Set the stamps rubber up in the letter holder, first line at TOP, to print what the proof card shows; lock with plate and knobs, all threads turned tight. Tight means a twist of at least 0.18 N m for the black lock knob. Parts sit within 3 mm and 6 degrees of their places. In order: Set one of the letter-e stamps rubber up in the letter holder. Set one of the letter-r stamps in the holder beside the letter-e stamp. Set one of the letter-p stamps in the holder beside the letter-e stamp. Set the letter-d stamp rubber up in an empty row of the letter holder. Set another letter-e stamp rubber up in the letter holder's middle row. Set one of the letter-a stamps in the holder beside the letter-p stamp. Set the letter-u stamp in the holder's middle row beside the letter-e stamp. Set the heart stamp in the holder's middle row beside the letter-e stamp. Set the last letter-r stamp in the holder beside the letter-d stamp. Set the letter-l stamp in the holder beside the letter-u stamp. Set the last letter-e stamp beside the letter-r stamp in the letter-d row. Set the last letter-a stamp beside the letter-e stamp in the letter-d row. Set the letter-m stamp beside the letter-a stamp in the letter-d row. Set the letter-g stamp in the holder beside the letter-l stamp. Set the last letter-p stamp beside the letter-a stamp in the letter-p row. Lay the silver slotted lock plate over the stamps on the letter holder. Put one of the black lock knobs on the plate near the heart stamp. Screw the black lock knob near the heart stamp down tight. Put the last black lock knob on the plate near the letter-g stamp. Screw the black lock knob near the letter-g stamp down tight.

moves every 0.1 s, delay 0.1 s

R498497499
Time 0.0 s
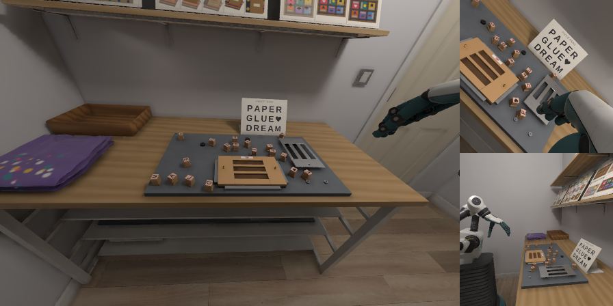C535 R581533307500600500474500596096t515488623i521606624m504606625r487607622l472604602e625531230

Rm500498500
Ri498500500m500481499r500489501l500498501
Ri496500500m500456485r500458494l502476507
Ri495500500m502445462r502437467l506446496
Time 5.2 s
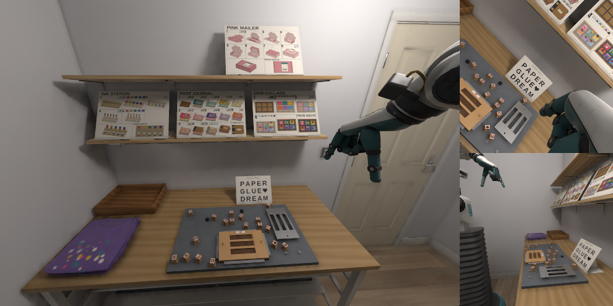C522 R571542338500600500473500596072t515488623i516605624m506544575r490540566l479539560e613520247

hold
hold
R499497503501500500500
R501497505
R504497508502500501500
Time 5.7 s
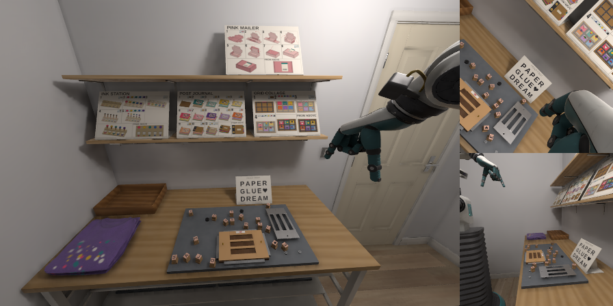C522 R572542339499600501473499596072t515488623i516605624m506544575r490540566l479539560e613521248

R506497511503500502500
R508497514503500502500
R509498517503501502500
R511498519503501503500
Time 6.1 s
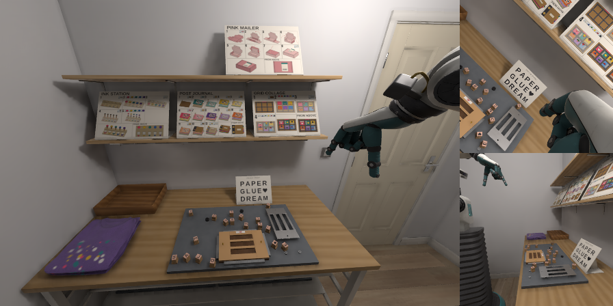C522 R575542344497600505473495596072t515488623i516605624m506544575r490540566l479539560e616526251

R513500521504501504500
R515502523504501504500
R516505526504502504500
R517508527504503504500
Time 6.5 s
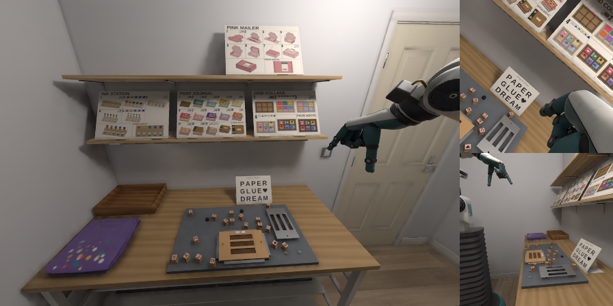C522 R583544355489599511476487596072t515488623i516605624m506544575r490540566l479539560e620538261

R518511528503504505500
R518515530502504505500
R517521531501504505500
R516526531501505505500e496545532
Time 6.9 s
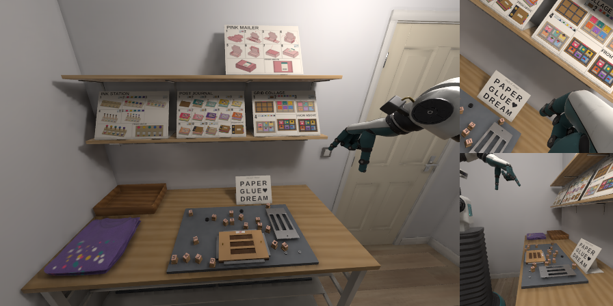C522 R591551367482597514482482597072t515488623i516605624m506544575r490540566l479539560e621552271

R514531532500505505500e492551535
R511535532499505505500e488544531
R508540531497505505500
R503544528496505505500
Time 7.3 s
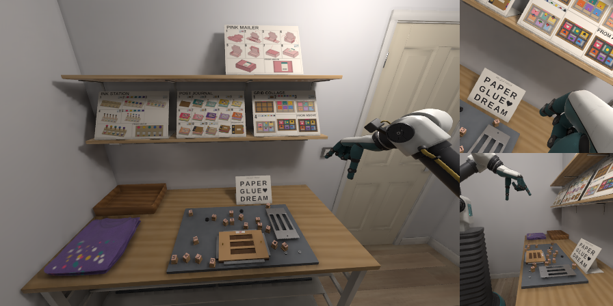C522 R596567381475596514491483598072t515488623i516605624m506544575r490540566l479539560e616572285

R498547526495505504500
R495550524494505504500
R490552522493504504500
R485552519492503503500
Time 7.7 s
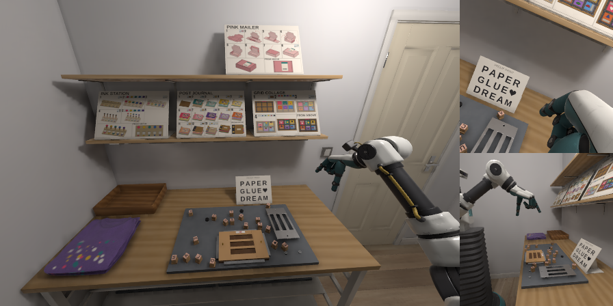C522 R594589392468595507499492600072t515488623i516605624m506544575r490540566l479539560e606588295

R481550516492502502500
R478549512492501501500
R476547509492501501500
R474543506492501501500
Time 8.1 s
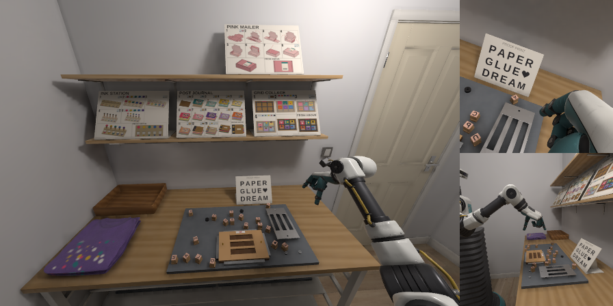C522 R586612397466594495501505600072t515488623i516605624m506544575r490540566l479539560e593600303

R473540504492500501500
R473536502493499500500
R474531501494499500500
R476527499494499500500
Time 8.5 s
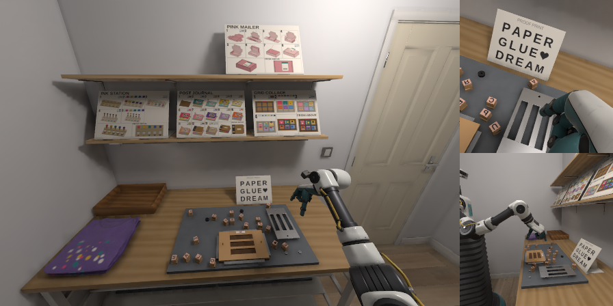C522 R574628398465592485500516599072t515488623i516605624m506544575r490540566l479539560e582608307

R479522498495499500500
R482518498496499500500
R486513498497500500500
R489508498497500500500
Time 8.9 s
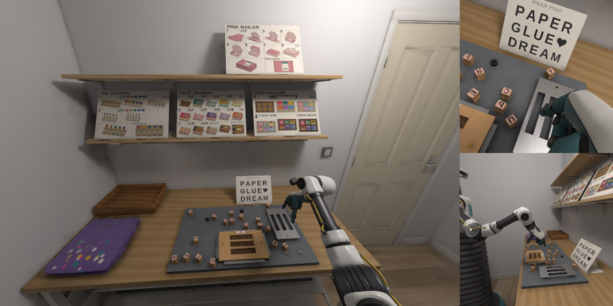C522 R567637398464591478499523597072t515488623i516605624m506544575r490540566l479539560e575611308

R494503498
R497499498
hold
hold
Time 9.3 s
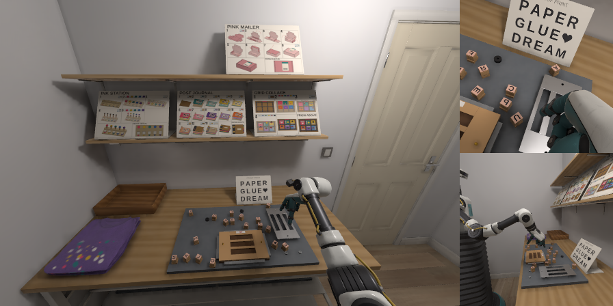C522 R565639398465591477499525597072t515488623i516605624m506544575r490540566l479539560e573612308

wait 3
R498497498
R498496497
hold
hold
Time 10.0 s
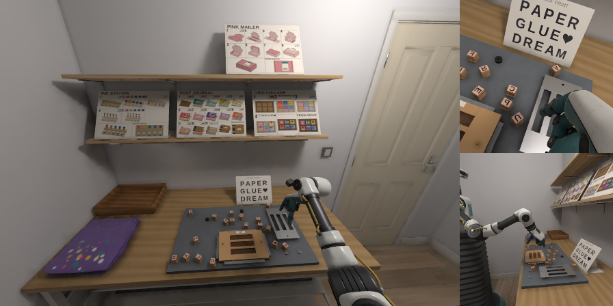C522 R565638397465591477499524597072t515488623i516605624m506544575r490540566l479539560e574612308

hold
R490498498501494498500t500508502i500493502
R478498498503487496500t500512501i500489501
R460498497505478494500t500511501i500488501
R445497496507469493500t500511500i500488500
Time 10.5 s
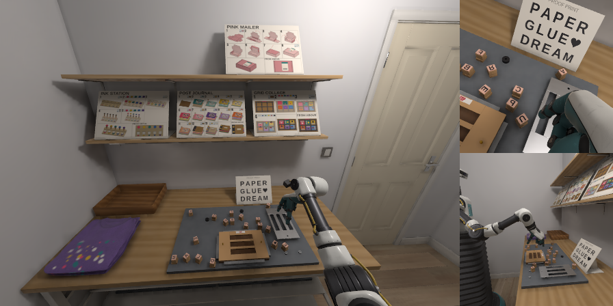C522 R559639397471592475487522597058t515497625i516596626m506544575r490540566l479539560e567613310

R436497495509463492500t500511500i500488500
R433498494511461493500t500512500i500488500
R434498494512460496500t500511500i500488500
R435498493513460498500t500510500i500488500
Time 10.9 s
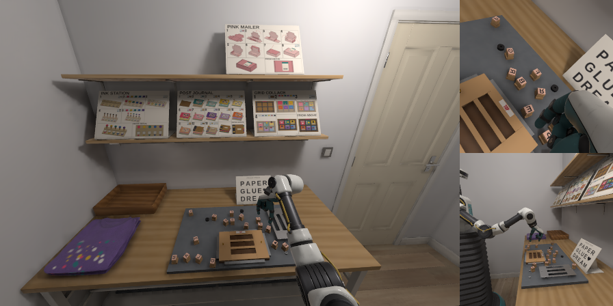C522 R533639395494598480439513578038t515510625i516581625m506544575r490540566l479539560e549615313

R438498493513461499500t500510500i500489500
R443499493512464501500t500509500i500495500
R458498495508473502500t500501499i500496499
R473498496505482502500t501513497i501483496m500500498r500500498l500500498
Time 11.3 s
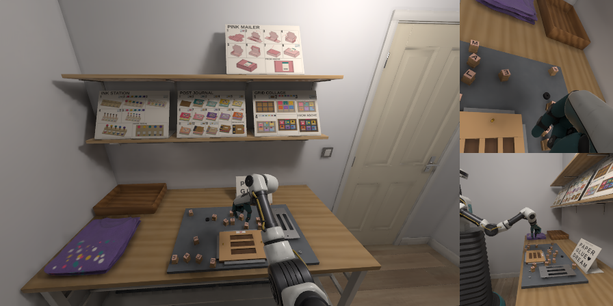C522 R508639393501600497406502535021t515521625i516571626m506544574r490540566l479539560e535613314

R487498498503491501500t500503499i500496499m500500499r500500499l500500499
Rt501518496i502486496m500500498r500500498l500500498
R500498498t499497501i499509502m500500501r500500501l500500501
hold
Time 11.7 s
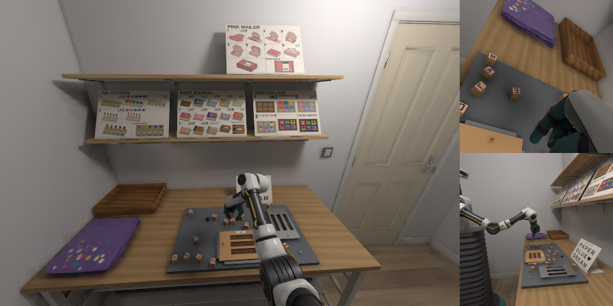C522 R503639393501600500403500524004t516532622i517558623m506544573r490540565l479539558e533613314

R500498499500501500500
R506498503500506500500t500496501
R514498507500512500500
R527499514500523500500
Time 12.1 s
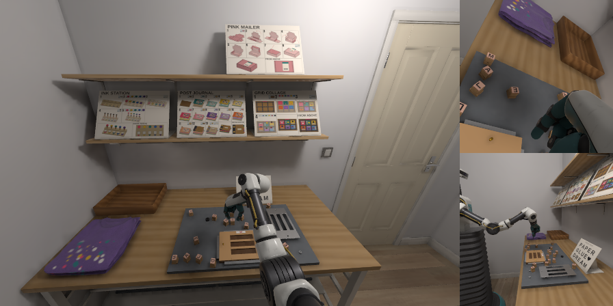C522 R505638394501600500405500530017t515525624i515569625m506544574r490540566l479539560e535613314

R539498521500533500500
R547498525500539500500
R550498527501541500500
R550498528501543500500
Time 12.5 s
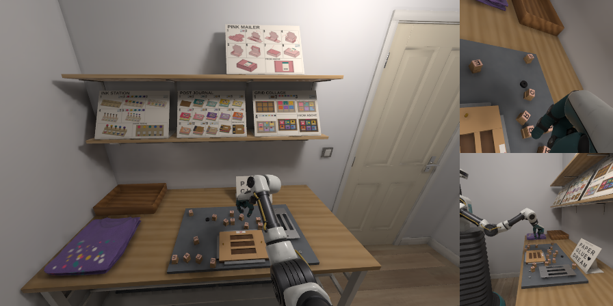C522 R522639404500600499431501572017t515524624i515569625m506544574r490540566l479539560e543615314

R549497528501543499500
R547497527501540499500
R543497524501537499500
R532497517501528499500
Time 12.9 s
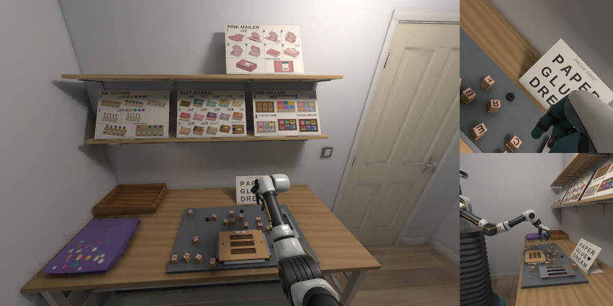C522 R544638417500600499485500599017t515524624i515569625m506544574r490540566l479539560e545610317

R519498510501517499500
R508498504500508499500
R502497500
R499498498
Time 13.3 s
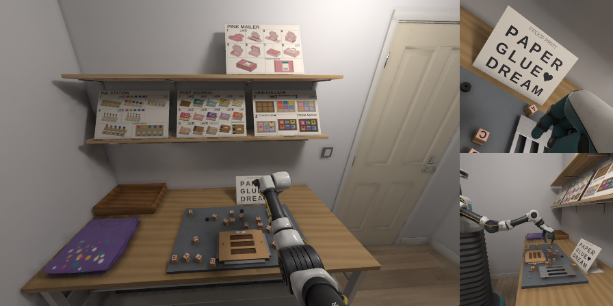C522 R551638421500600500507500600017t515524624i515569625m506544574r490540566l479539560e545607319

hold
R499498498501501500500
R499498495500505500500
R499498491500511500500
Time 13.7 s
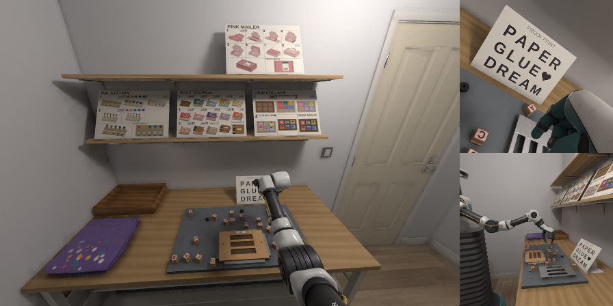C522 R551638420500600500510500599017t515524624i515569625m506544574r490540566l479539560e544608318

R499498485500521500500
R500498480500530500500
R500498478500534500500
R500498478500533499500
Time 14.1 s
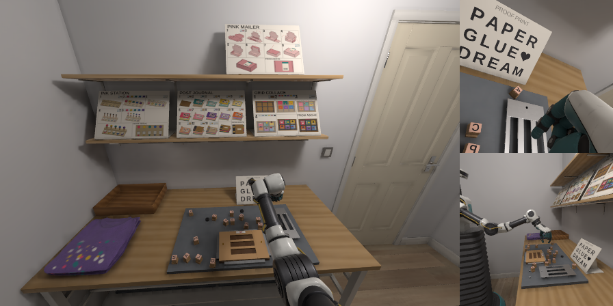C522 R552638413499600500548500588017t515524624i515569625m506544574r490540566l479539560e540613315

R500498483500525499500
R500499489500516500500
R500499495500508500500
hold
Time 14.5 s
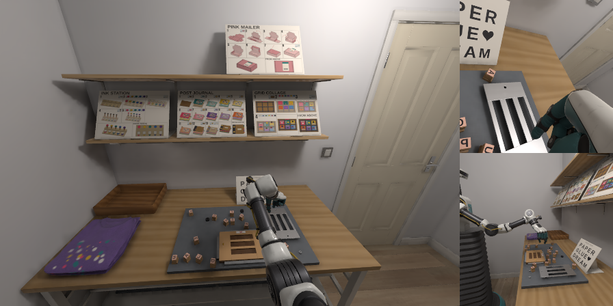C522 R552638409500600501570500572017t515524624i515569625m506544574r490540566l479539560e537614313

hold
hold
R499498493500504500500
R499498486500510500500
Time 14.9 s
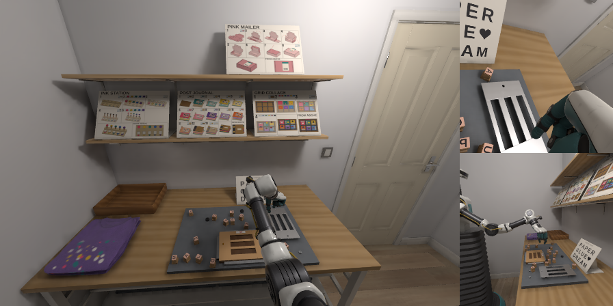C522 R552638408500600501572500570017t515524624i515569625m506544574r490540566l479539560e536615313

R500498477499517500500
R501497472499521500500
R500498475500518500500
R500499482500513499500
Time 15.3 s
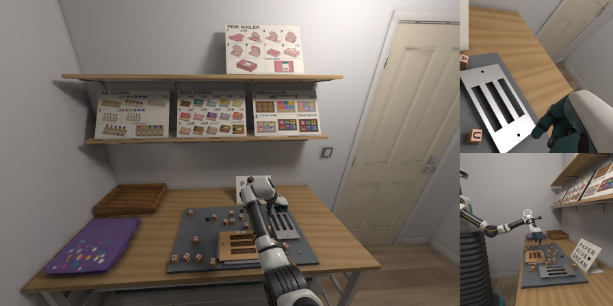C522 R553638398500600500587500549017t515524624i515569625m506544574r490540566l479539560e535618310

R500498491500507500500
R499498497499502500500
hold
hold
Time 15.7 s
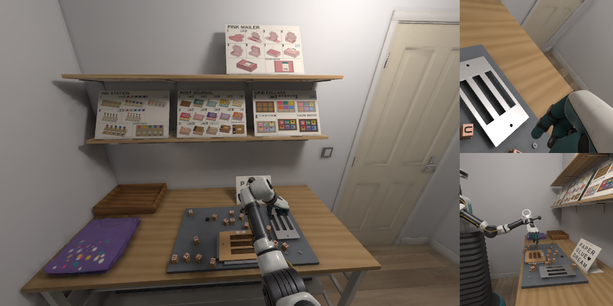C522 R553638396500600500590500543017t515524624i515569625m506544574r490540566l479539560e534618310

R496504504502500503500
R492511512504500506500
R487522524506499511500
R482531534509499516500
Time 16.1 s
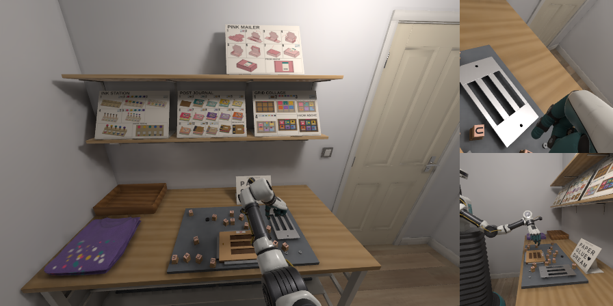C522 R549644403491599504590506544017t515524624i515569625m506544574r490540566l479539560e534617312

R480537538511498519500
R480536537511497519500
R484527528508498514500
R490514517506499509500
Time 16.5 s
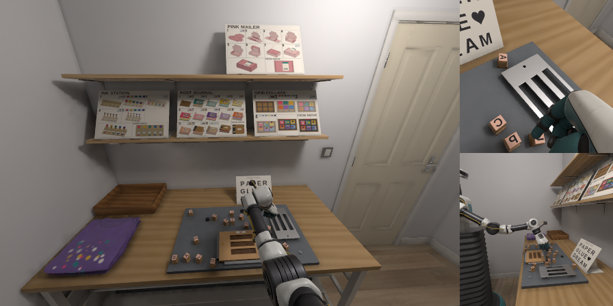C522 R540659418466593516585523548017t515524624i515569625m506544574r490540566l479539560e534610316

R495505507
hold
R499498498
hold
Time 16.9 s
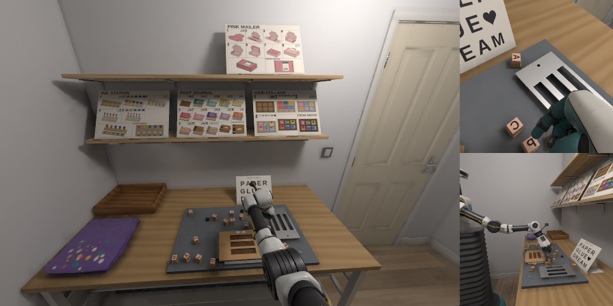C522 R539661420463591518583524549017t515524624i515569625m506544574r490540566l479539560e535609317

R498498499501499500500
R492496499501495499500
R485493498501489498500
R471489497503480496500
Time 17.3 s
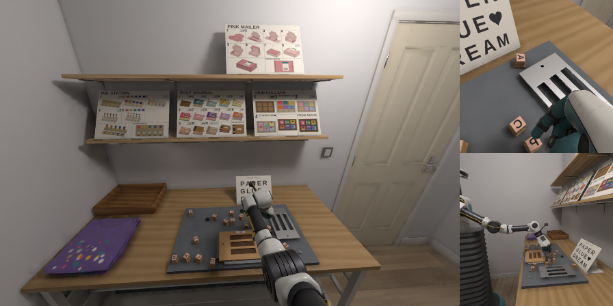C522 R536660420462591516580523556017t515524624i515569625m506544574r490540566l479539560e534610316

R459485496505471494500
R451483495507466493500
R447481496508463494500
R449482496508463496500
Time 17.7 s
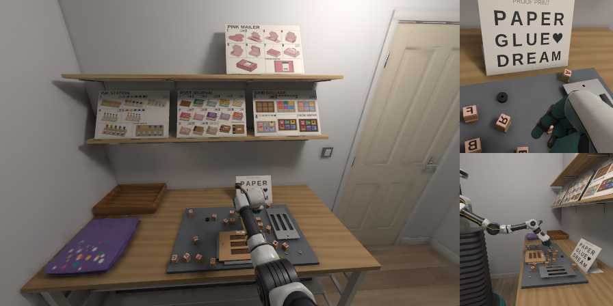C522 R516654418465594507545510589017t515524624i515569625m506544574r490540566l479539560e528614312

R456483497508467497500
R467487497506475499500
R480491497504485500500
R491495498502493500500
